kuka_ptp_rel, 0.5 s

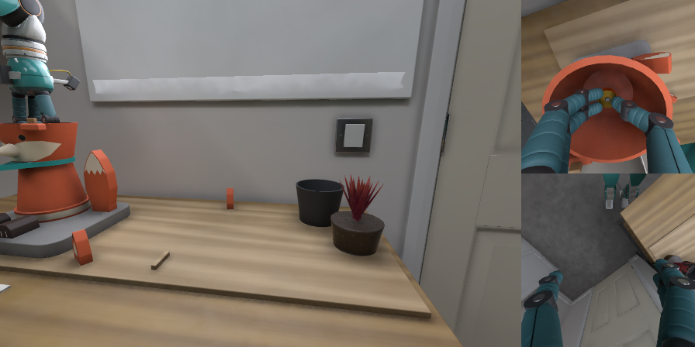R joints 127 58 -74 85 -58 111 152, 417 -137 407, 0 0 -100, 0 100 0, 126, tips 0 -75 146, 12 74 147, -12 74 147. L joints 105 128 -105 80 -76 90 -101, 200 714 183, -1 1 -100, 32 -95 -1, 11, tips 0 13 143, 12 -15 145, -12 -15 145. Torso joints 479. Base. Head 46 13. Camera 172 65 226, 68 70 -22, 72 -70 0

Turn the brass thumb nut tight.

R: PTP_REL {A1 -0.03, A2 0.35, A3 0.07, A4 0.30, A5 0.06, A6 -0.02, A7 -0.01}
L: PTP_REL {A1 -0.25, A2 0.23, A3 2.37, A4 -0.11, A5 -0.33, A6 2.00, A7 -0.86}
L: GRIP(0.0)
